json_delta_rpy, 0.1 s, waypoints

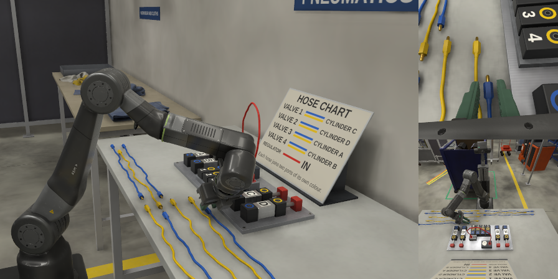R 502 -139 27, -2 70 -72, 100 3 0, 24. Base. Camera 69 -1106 551, 39 87 -30, 92 -40 2

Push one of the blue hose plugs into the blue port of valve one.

{"arm": {"position": {"x": 0.2, "y": -0.1, "z": -5.8}, "grip": 0.00}, "base": {"forward": 0.5, "left": -0.2, "turn_left": 0.0}}
